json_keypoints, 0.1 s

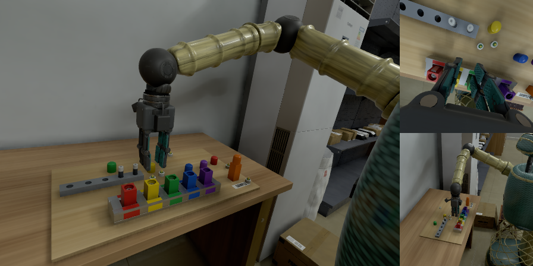R 590 200 113, 0 0 -100, -11 -99 0, 30. Camera 162 448 355, 69 -65 -30, -65 -75 13
{"arm": {"points": [590.2, 200.4, 233.1, 592.4, 225.1, 113.0, 586.9, 175.5, 113.1]}}

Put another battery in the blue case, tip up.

{"arm": {"points": [637.9, 226.2, 232.8, 640.9, 251.0, 112.8, 635.3, 201.4, 112.8]}}
